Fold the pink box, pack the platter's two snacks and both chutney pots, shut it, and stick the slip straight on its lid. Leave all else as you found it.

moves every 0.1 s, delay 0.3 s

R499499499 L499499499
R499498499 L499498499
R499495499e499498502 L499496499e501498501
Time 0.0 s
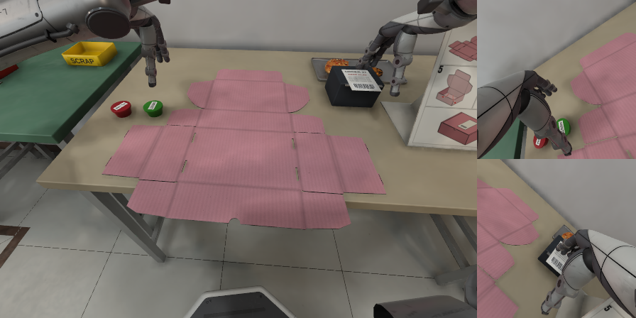C550 R579559360500600500491500600104t509490633i525612635m507613635r489613631e644535281 L453559370500600500509500400104t509510633i525388635m506387635r489387631e379539307 E495549

R499492499e499494502 L499492499e500494501
R499488498e500490502 L499489499e501489500
R499485498e500487502 L499485499e500487501
R500482499e499484502 L499482498e500484501
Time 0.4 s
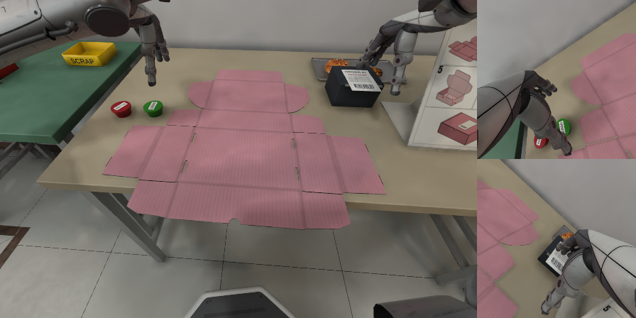C550 R579559360500600500491500600104t509490633i525612635m507613635r489613631e644535281 L452558370500600500509500400104t509510633i525388635m506387635r489387631e379539307 E495549

R500479499e499482503 L500479498e501481501
R499475499e499480503 L499476499e501479501
R499472499e498478504 L499473499e501476501
R499473499e498479504 L499474499e501477501
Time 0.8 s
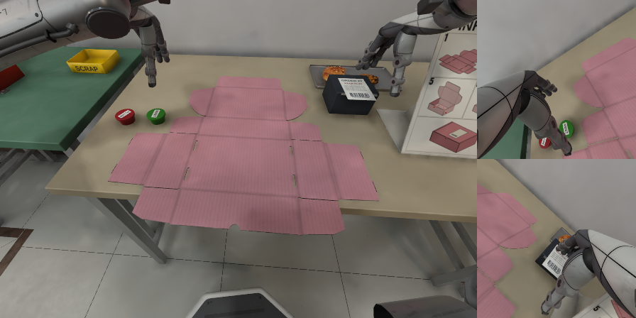C550 R579559360500600500491500600104t509490633i525612635m507613635r489613631e644536281 L452559370500600500509500400104t509510633i525388635m506387635r489387631e379540307 E495549

R499477499e499481503 L499477499e501480501
R499478499e499481503 L499478499e501480501
R499478499e499480502 L499478499e501479501
R499479498e499481502 L499479499e501481501
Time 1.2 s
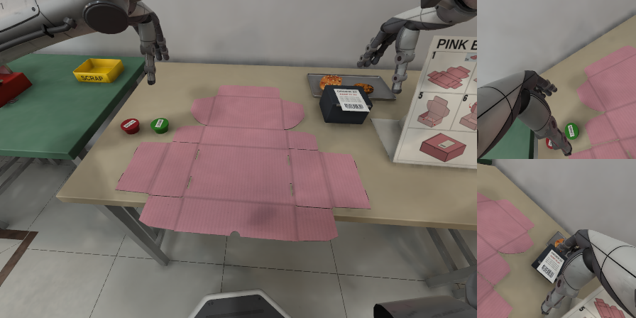C550 R579557360500600500491500600104t509490633i525612635m507613635r489613631e644536281 L453557370500600500509500400104t509510633i525388635m506387635r489387631e379539307 E495549

R499479498e499482502 L499479499e501482501
R499481499e499484503 L500481498e501483501
R499481499e499484503 L499482498e500483501
R500479499e499482503 L499480499e500481501
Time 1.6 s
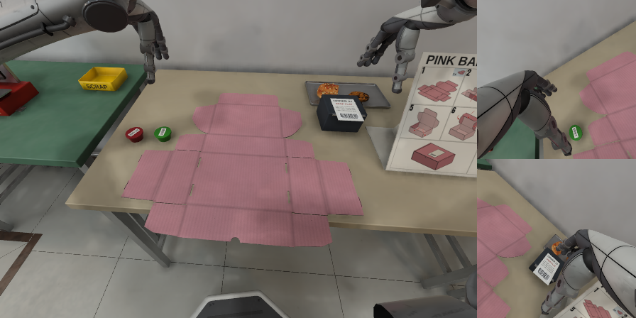C550 R579557360500600500491500600104t509490633i525612635m507613635r489613631e644534281 L452557370500600500509500400104t509510633i525388635m506387635r489387631e379538307 E495549

R499477499e499479502 L499477499e501479501
R499480498e499482502 L499480499e501482501
R499480498e499484503 L499481499e501483501
R499480499e499483503 L499480499e501482501
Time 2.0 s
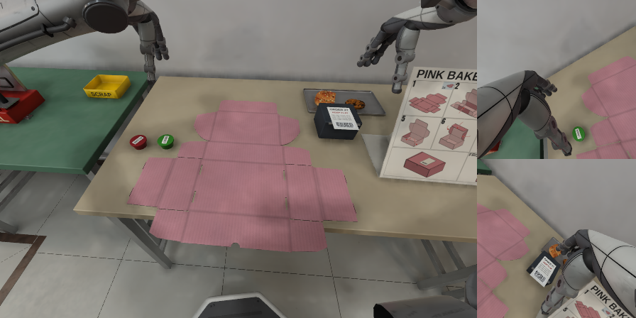C550 R579558360500600500491500600104t509490633i525612635m507613635r489613631e644536281 L453557370500600500509500400104t509510633i525388635m506387635r489387631e379539307 E495549

R499481499e499483503 L499481498e500482501
R499479499e499481502 L499480498e500481501
R499478499e499481503 L499479499e501481501
R499479498e499482503 L499479499e501481501
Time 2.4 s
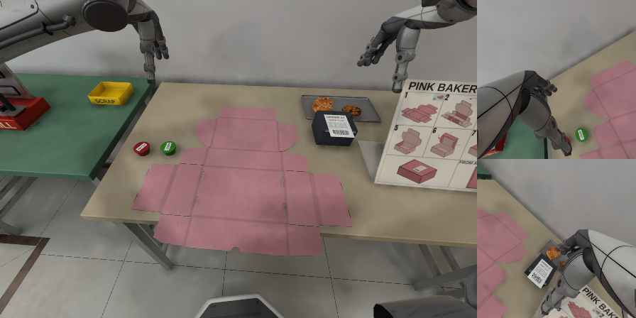C550 R579557360500600500491500600104t509490633i525612635m507613635r489613631e644536281 L452557370500600500509500400104t509510633i525388635m506387635r489387631e379539307 E495549

R499478498e499481503 L499478499e501480501
R500478499e499480502 L499479498e501480501
R499479499e499481503 L499480498e501481501
R499477498e499481503 L499477499e501479501
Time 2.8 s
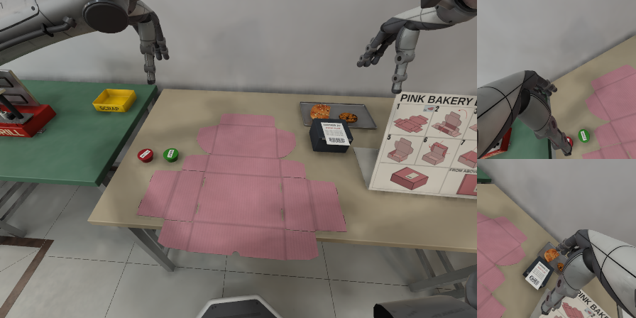C550 R579558360500600500491500600104t509490633i525612635m507613635r489613631e644536281 L453557370500600500509500400104t509510633i525388635m506387635r489387631e379539307 E495549

R499477499e499481503 L499477499e501479501
R499478499e499481503 L499478498e501481501
R499479498e499482503 L499479498e501481501
R499479498e499481503 L499479499e501480501
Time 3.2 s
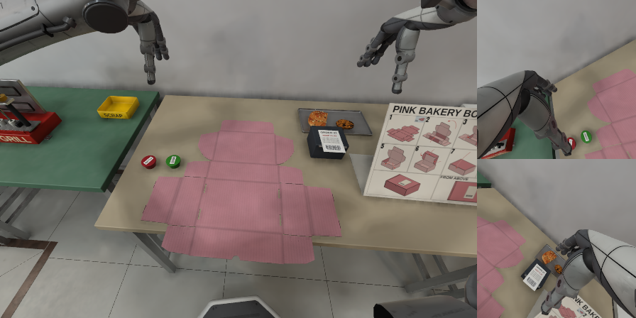C550 R579557360500600500491500600104t509490633i525612635m507613635r489613631e644536281 L453557370500600500509500400104t509510633i525388635m506387635r489387631e379539307 E495549

R499478499e499480503 L499478499e501479501
R499477499e499480503 L499478499e501480501
R499477498e499481503 L499478499e501480501
R499478498e499481503 L499479498e501481501
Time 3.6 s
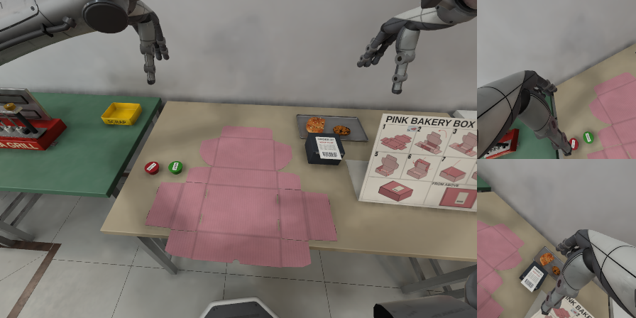C550 R579558360500600500491500600104t509490633i525612635m507613635r489613631e644535281 L452557370500600500509500400104t509510633i525388635m506387635r489387631e379538306 E495549

R499478499e499481503 L499478498e501480501
R499479499e499482503 L499479498e501481501
R499480498e499483503 L499480499e501482501
R499481498e499483503 L499482499e500483501
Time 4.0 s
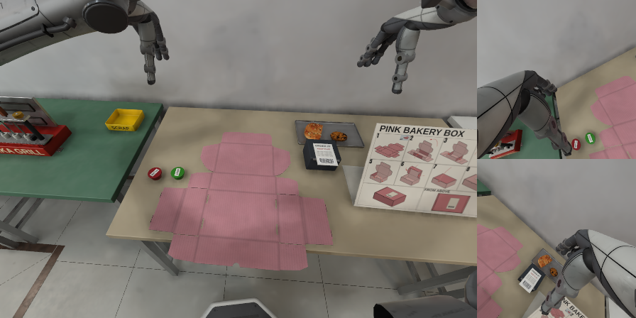C550 R579558360500600500491500600104t509490633i525612635m507613635r489613631e644536281 L453557370500600500509500400104t509510633i525388635m506387635r489387631e379539307 E495549

R499484499e500482502 L499485498e500483500
R499488499e500487502 L499488498e500488500
R499492498e499493502 L499492499e500493501
L499496499
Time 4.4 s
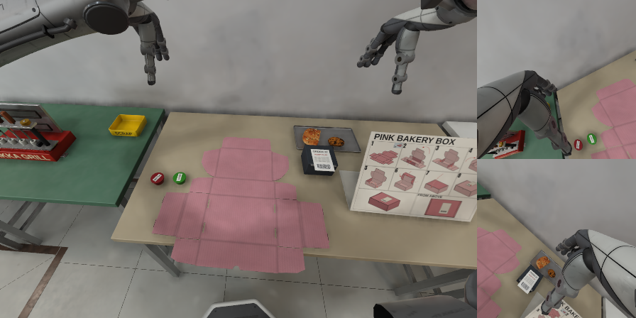C550 R579558360500600500491500600104t509490633i525612635m507613635r489613631e644535281 L453558370500600500509500400104t509510633i525388635m506387635r489387631e379538306 E495549

R499497499
hold
hold
hold
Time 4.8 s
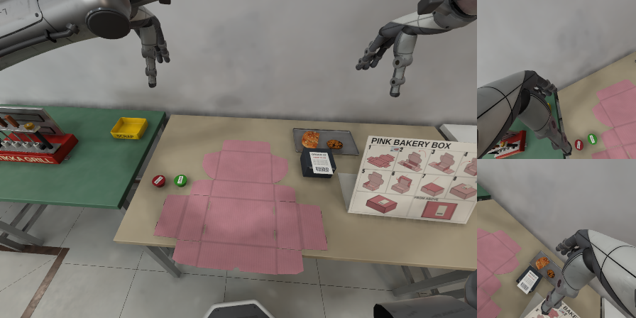C550 R579559360500600500491500600104t509490633i525612635m507613635r489613631e644535280 L453559370500600500509500400104t509510633i525388635m506387635r489387631e379539306 E495549

B495502496
B484506487
B469512476
B458516467
B451519462
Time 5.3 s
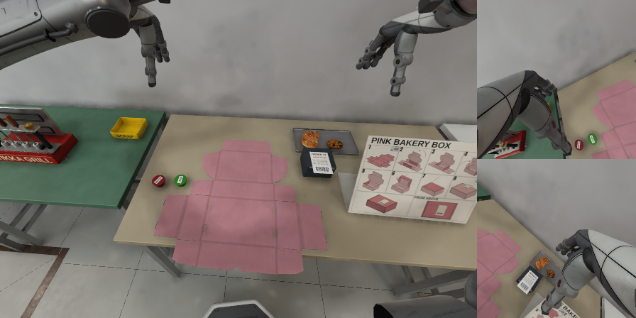C550 R579559360500600500491500600104t509490633i525612635m507613635r489613631e644535279 L453559370500600500509500400104t509510633i525388635m506387635r489387631e379539306 E495549

B451519463
B458517468
B470512476
B485506487
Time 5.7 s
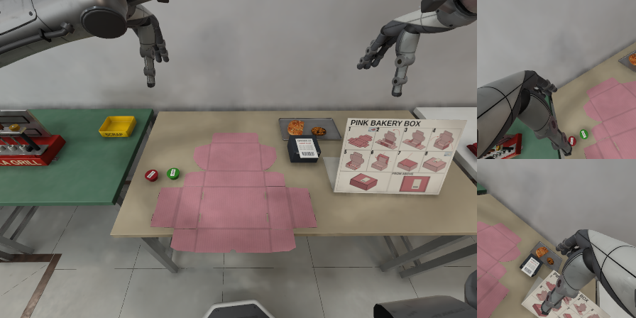C550 R579559359500600500491500600104t509490633i525612635m507613635r489613631e644534279 L452558369500600500509500400104t509510633i525388635m506387635r489387631e378538305 E495549

hold
hold
hold
hold
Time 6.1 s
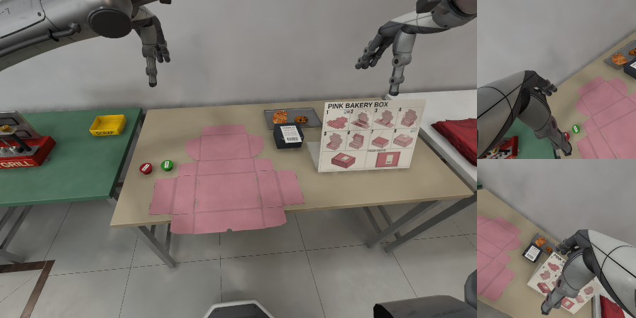C549 R579559361500600500491500600104t509490633i525612635m507613635r489613631e644536284 L453559371500600500509500400104t509510633i525388635m506387635r489387631e380539309 E495549

hold
hold
hold
hold
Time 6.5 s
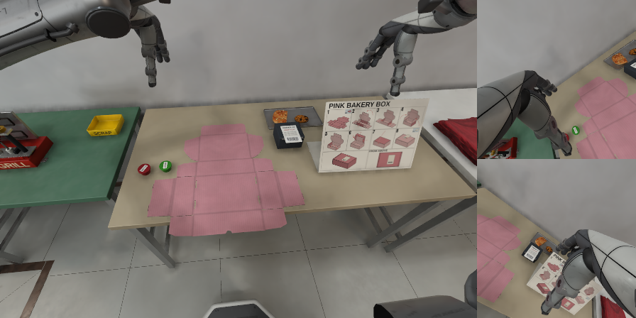C550 R579559360500600500491500600104t509490633i525612635m507613635r489613631e644535279 L453559370500600500509500400104t509510633i525388635m506387635r489387631e379538305 E495549

hold
hold
E507503
E518509
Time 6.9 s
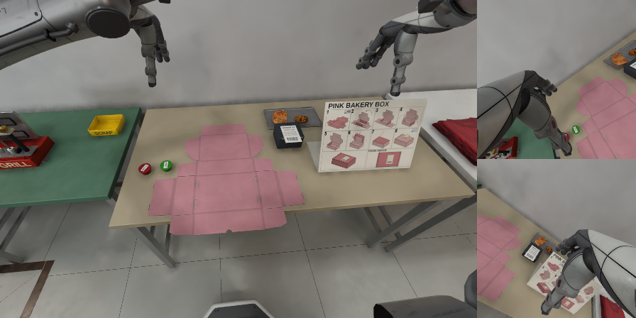C550 R579559360500600500491500600104t509490633i525612635m507613635r489613631e644535281 L453559370500600500509500400104t509510633i525388635m506387635r489387631e379539307 E495549

E525513
E520510
hold
hold
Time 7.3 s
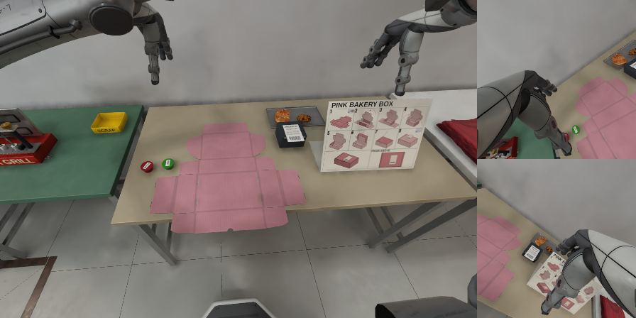C550 R582559358500600500494500600104t509490633i525612635m507613635r489613631e645534277 L456558371500600500506500400104t509510633i525388635m506387635r489387631e381538310 E496550

hold
hold
hold
hold
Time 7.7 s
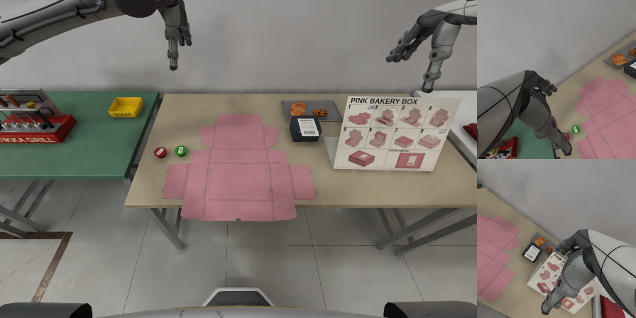C552 R591558352500600500500500600104t509490633i525612635m507613635r489613631e648534267 L466558374500600500500500400104t509510633i525388635m506387635r489387631e387538318 E500552

hold
Lr500503500
Lr499526500
Li501500500r499558481
Lr500563454
Lr501541447
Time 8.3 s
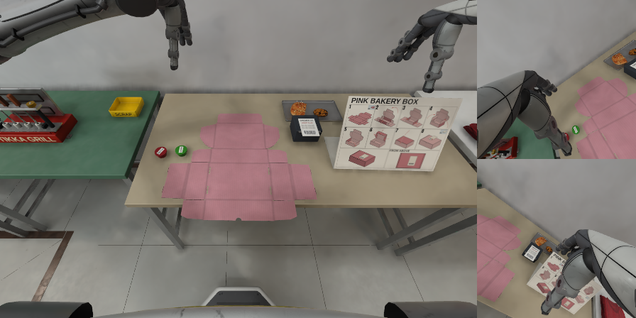C552 R591558352500600500501500600104t509490633i525612635m507613635r489613631e648534267 L466558374500600500500500400104t509510633i525388635m506387635r489387631e387538318 E500552

Lr502514462
hold
Lr501501493
Lr500499496
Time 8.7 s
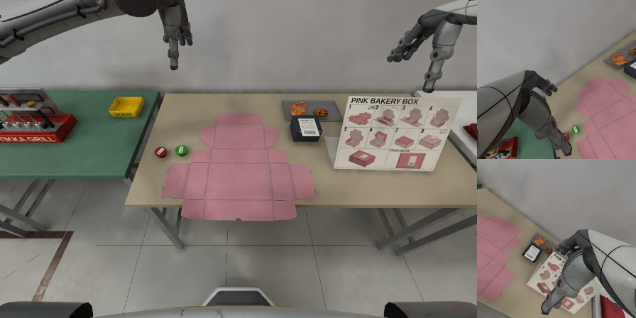C552 R591558352500600500501500600104t509490633i525612635m507613635r489613631e648534267 L466558374500600500500500400104t509510633i526388635m506387635r488455590e387538318 E500552

Rr500498500
Rr499474500
Ri501500500r499442481
Rr500436454
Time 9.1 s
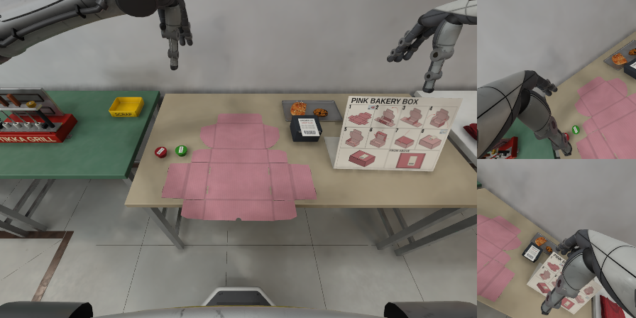C552 R591558352500600500501500600104t509490633i525612635m507613635r489613631e648534267 L466558374500600500500500400104t509510633i526388635m506387635r490457573e387538318 E500552

Rr501460446
Rr502486463
Rr501498485
Rr501499493
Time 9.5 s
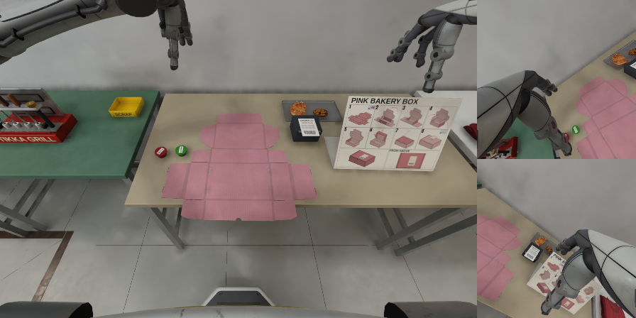C552 R591558352500600500501500600104t509490633i526612635m507613635r488556613e648534267 L466558374500600500500500400104t509510633i526388635m506387635r489456572e387538318 E500552

Rr500501495
L497504500
L494514502499500500500
L490528505497501499500e496526499
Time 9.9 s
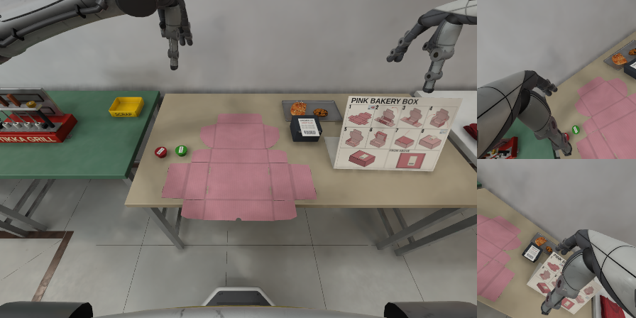C552 R591558352500600500501500600104t509490633i526612635m507613635r489543575e648534267 L466558374500600500500500400104t509510633i526388635m506387635r489456572e387538318 E500552

L485542508496501499500e494538498
L480555508495501499500e491546493
L476563506494501499500e489551488
L473571501494500499500e489556483
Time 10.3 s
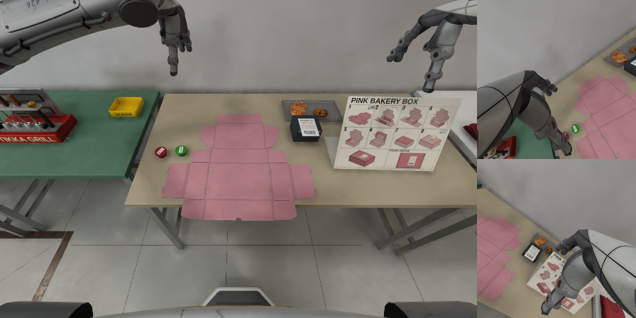C552 R591558352500600500501500600104t509490633i526612635m507613635r489544571e648534267 L464564376500600498499498400104t509510633i526388635m506387635r489456572e385543318 E500552

L471575496494500500500e488555478
L471574491494500501500e490553475
L472568488495500501500e491549473
L475560486496500501500e492541473
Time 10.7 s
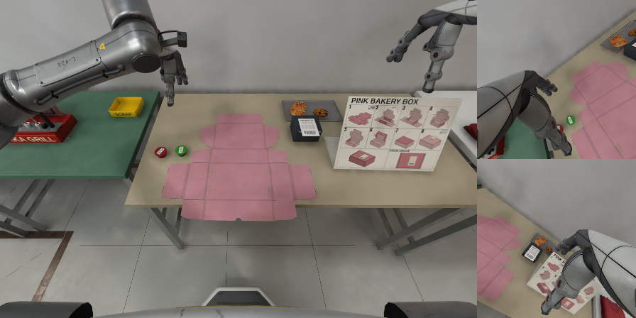C552 R591558352500600500500500600104t509490633i526612635m507613635r489544571e648534267 L455591378501599489498489401104t509510633i526388635m506387635r489456572e381564312 E500552

L479550485496500501500e495532477
L485535488497500501500e497522483
L491519492e499513490
L497506496
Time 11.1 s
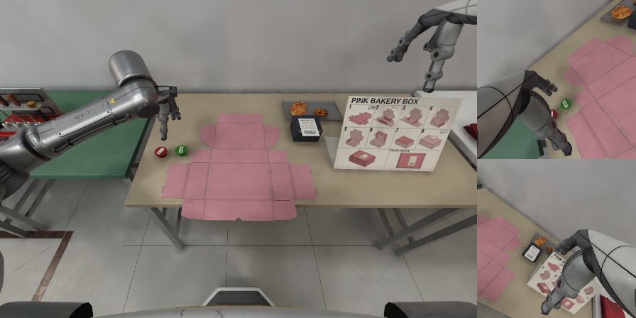C552 R591558352500600500501500600104t509490633i526612635m507613635r489544571e648534267 L443621374500598480498480402104t509510633i526388635m506387635r489456572e376585300 E500552

hold
L500499499
hold
L499499499
